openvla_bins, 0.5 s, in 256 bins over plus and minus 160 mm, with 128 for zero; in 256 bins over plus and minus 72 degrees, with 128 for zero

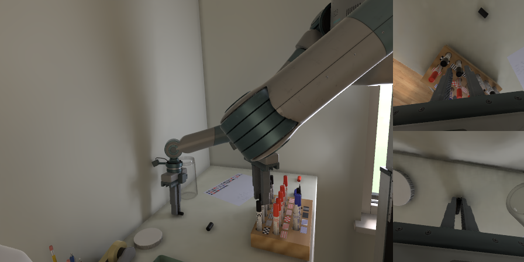R -84 326 979, 3 99 10, 45 -10 89, 13. L 214 220 786, 8 97 21, -32 -17 93, 32. Base. Camera 530, -8 -98 -21

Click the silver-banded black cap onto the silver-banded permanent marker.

127 116 125 127 128 128 15 124 117 125 128 128 129 64 128 128 128
